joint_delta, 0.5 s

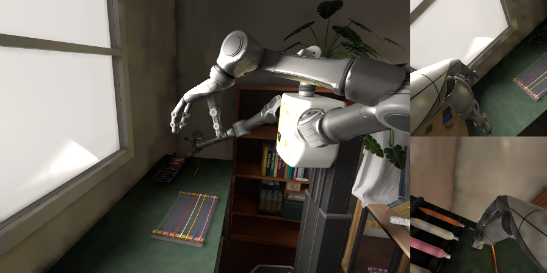R joints 26 54 -36 52 25 -62 118, 590 -763 21, 25 -4 -97, -20 -98 -1, 0, tips 18 43 123, 20 58 123, 7 48 70, -11 46 62. L joints 55 112 -26 130 109 -65 27, 482 379 548, 0 1 -100, -94 34 0, 104, tips 9 10 133, 25 -112 135, 6 -113 135, -11 -113 131. Torso joints 828. Base. Camera 451 1007 718, 2 -96 -29, -100 -3 2

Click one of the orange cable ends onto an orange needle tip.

R515492494477501511487501t500506498i501495498m500500500r500500500 L500501500501501501500500 B500500500
